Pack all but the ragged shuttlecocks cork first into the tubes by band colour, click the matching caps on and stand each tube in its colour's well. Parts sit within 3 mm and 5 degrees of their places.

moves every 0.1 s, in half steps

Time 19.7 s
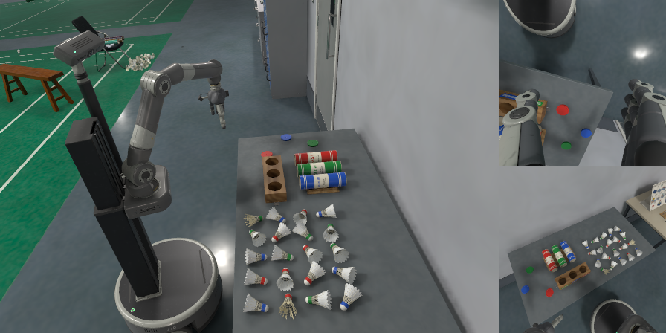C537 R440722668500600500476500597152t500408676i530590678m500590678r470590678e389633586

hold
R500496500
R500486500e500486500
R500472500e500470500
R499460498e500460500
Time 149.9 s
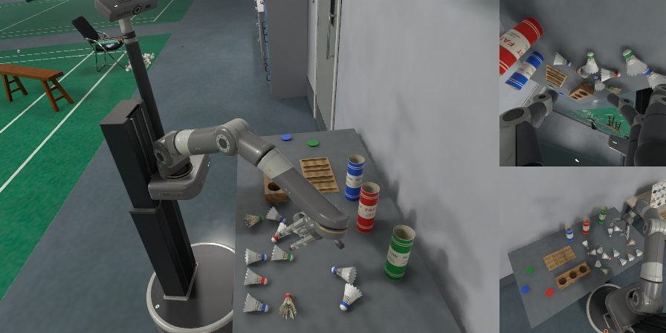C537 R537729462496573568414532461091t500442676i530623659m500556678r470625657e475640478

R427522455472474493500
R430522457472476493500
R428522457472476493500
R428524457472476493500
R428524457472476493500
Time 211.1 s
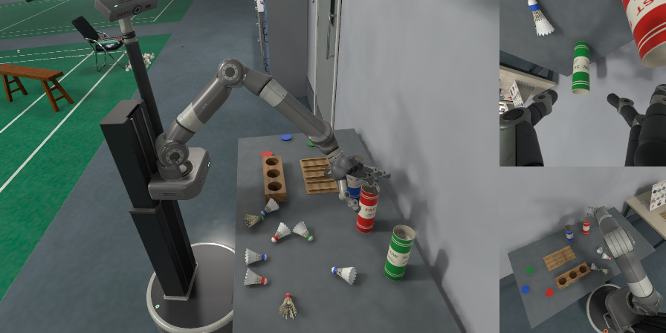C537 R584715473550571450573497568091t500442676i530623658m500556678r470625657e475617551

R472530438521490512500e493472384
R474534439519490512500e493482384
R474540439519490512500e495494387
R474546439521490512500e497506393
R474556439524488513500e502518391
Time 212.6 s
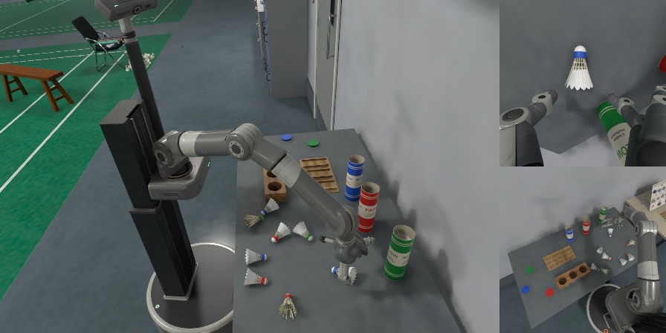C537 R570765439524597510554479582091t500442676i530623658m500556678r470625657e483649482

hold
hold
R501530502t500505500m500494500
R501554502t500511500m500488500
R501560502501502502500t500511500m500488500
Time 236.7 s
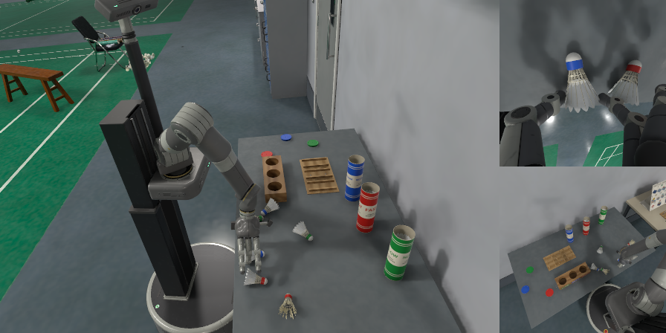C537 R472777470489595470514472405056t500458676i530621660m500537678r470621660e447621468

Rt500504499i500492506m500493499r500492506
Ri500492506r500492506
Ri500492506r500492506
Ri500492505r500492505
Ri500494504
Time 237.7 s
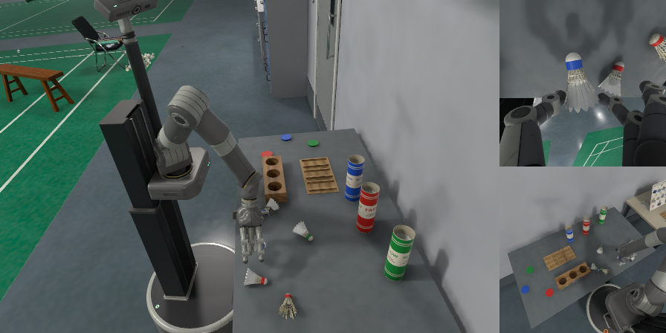C537 R476763473489592463523466409055t500459676i530605671m500537678r470606670e445611477

R572438549479476518500e553484566
R576444554479474518500
R577446556478474516500
R579450555478474516500
R579452555478474516500
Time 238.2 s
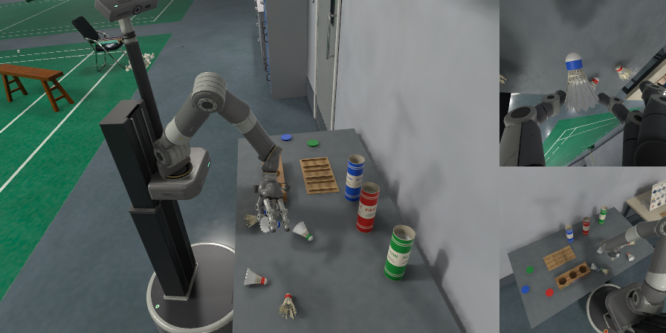C537 R497748488487581443549455426055t500459676i530605671m500537678r470605671e459609495

R579454557478474516500
R581454556478476516500e555522553
R581456556478476516500
R580458555478474516500
R579458555478474516500
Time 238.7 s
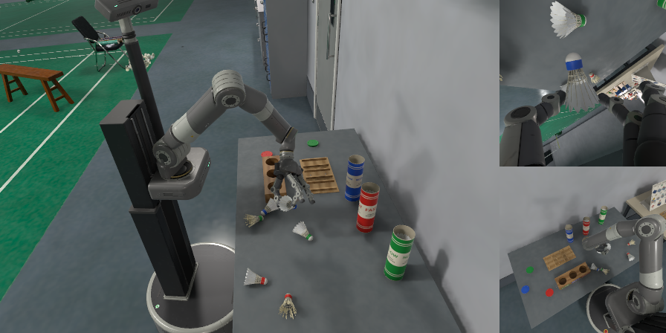C537 R519735503492566425571452449055t500459676i530605671m500537678r470605671e472614510

R579458557478474516500
R581460556478474516500
R581460556479474514500e538536554
R581460556479474514500
R579462555477474514500
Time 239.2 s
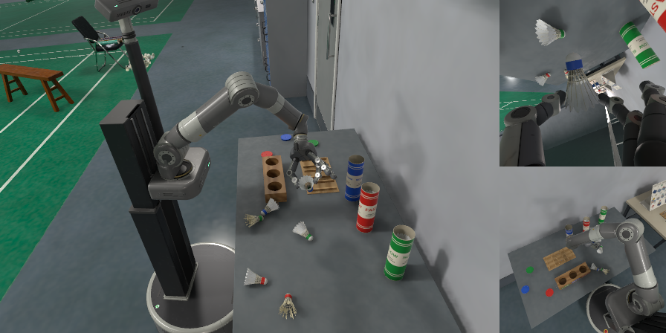C537 R541723518503550414587457477055t500459676i530605671m500537678r470605671e483623526

R579462555477474514500
R581462556477472514500
R580462553477472514500e525542542
R580464555479474514500
R580466555479474514500
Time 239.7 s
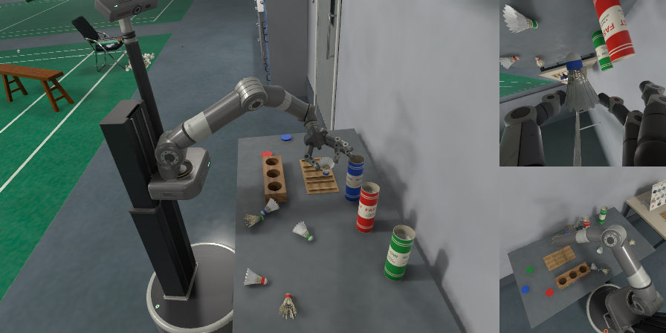C537 R563712534518534408595469507055t500459676i530605671m500537678r470605671e490634540

R580468555477472514500
R580468555477472514500
R582470554479472514500
R583472556479472514500e519556519
R583476556479472514500e519562519
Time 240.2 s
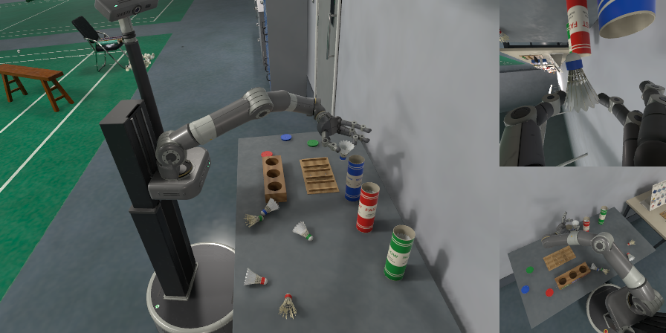C537 R586703549536520409593487534055t500459676i530605671m500537678r470605671e495648549

R580484553479472514500e516562522
R561506540481474511500
R538524525486478509500
R520522510491486505500
R510510503
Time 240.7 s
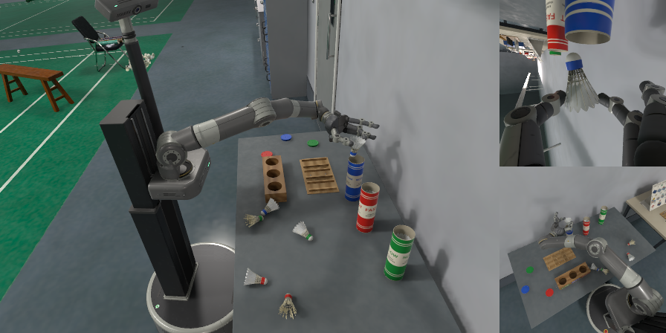C537 R598705557549512414587501549055t500459676i530605671m500537678r470605671e497661554

R504504501
R502500499500496500500
R499500498
hold
R499500498501500497500
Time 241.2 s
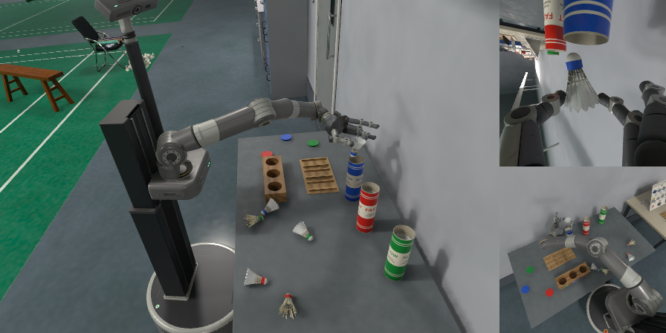C537 R599705558551512415586500551055t500459676i530605671m500537678r470605671e498661553

R499502498505500490500
R499502498509502484500
R500500500510502480500
R500502500510500475500
R499502498509500478500
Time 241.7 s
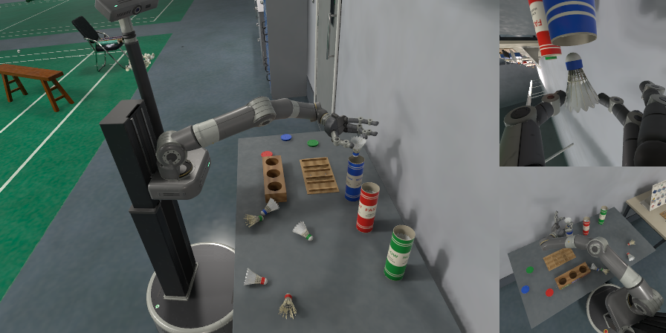C537 R599706557552510415585480550055t500459676i530605671m500537678r470605671e497660553

R499500496507500483500
R500498500505500490500
hold
R500500500
hold
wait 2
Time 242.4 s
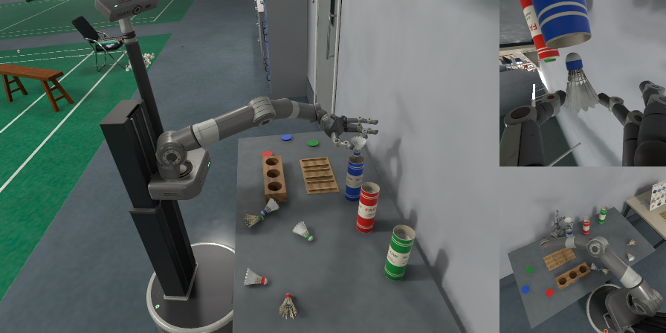C537 R599706557552509415583474549055t500459676i530605671m500537678r470605671e497659553

R500526500497500497500
R500554500496502495500
R501570502
R501568502497500499500
R497556499e503544503
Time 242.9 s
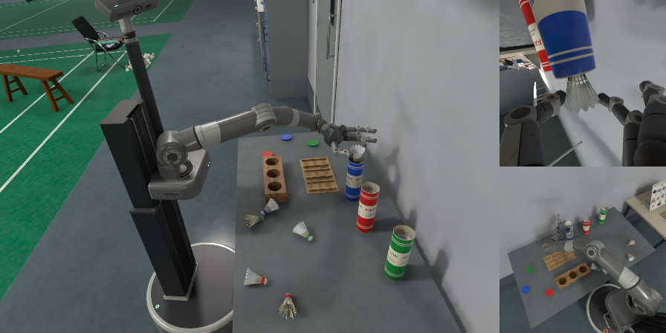C537 R599719557552505415583473548055t500459676i530605671m500537678r470605671e498670557

R498542501
R500524500
R500510500
R500508500
hold
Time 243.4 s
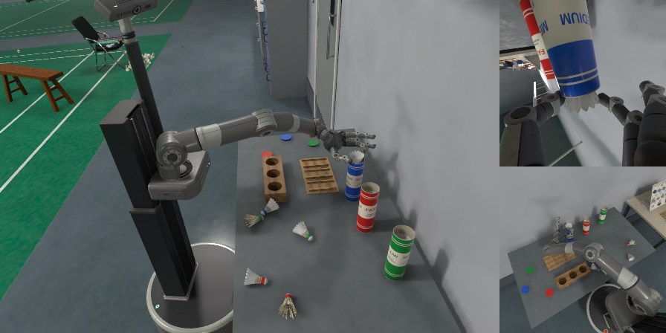C537 R599725557552505415583473549055t500459675i530605671m500537678r470605671e498675558

R500506500
hold
hold
hold
Rt500502500m500497500
R500498500t500499500m500499500
